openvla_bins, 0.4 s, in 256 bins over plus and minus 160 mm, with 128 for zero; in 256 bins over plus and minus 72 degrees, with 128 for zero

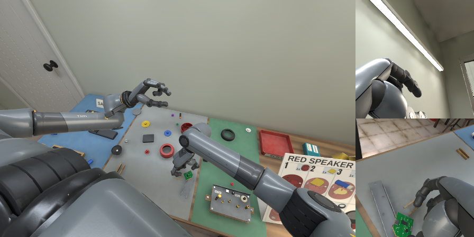R 41 240 670, 29 74 61, -95 30 8, 29, tips 17 15 108, 27 77 109, 6 44 74, -13 40 67. L -42 -71 507, 93 35 -7, -30 87 38, 13, tips 17 -26 124, 25 -67 125, 6 -44 75, -13 -40 66. Base. Camera 1515, 0 -67 -74

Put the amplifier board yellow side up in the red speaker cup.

134 141 139 128 129 129 77 128 128 128 128 128 128 128 128 128 128 128 128 128 128 128 128 128 128 34 128 128 128 128 128 128 128 128 128 128 128 128 128 128 128
